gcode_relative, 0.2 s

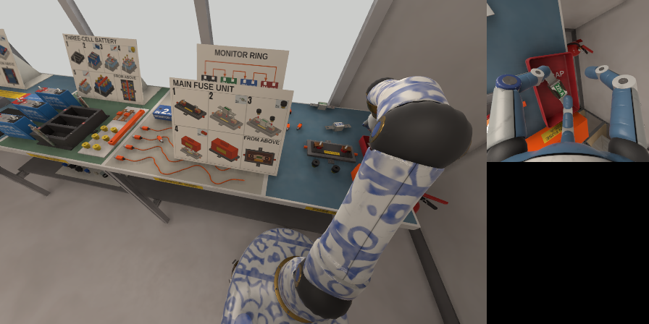R 596 -268 98, 28 -58 -76, -61 -72 32, 62, tips 0 -39 147, 33 19 146, -34 20 147. Base. Camera 12 166 541, 60 13 -79, 21 -98 0

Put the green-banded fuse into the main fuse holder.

G91 G1 X42.6 Y28.4 Z1.7 A1.6 B0.3 C9.7 S61.9
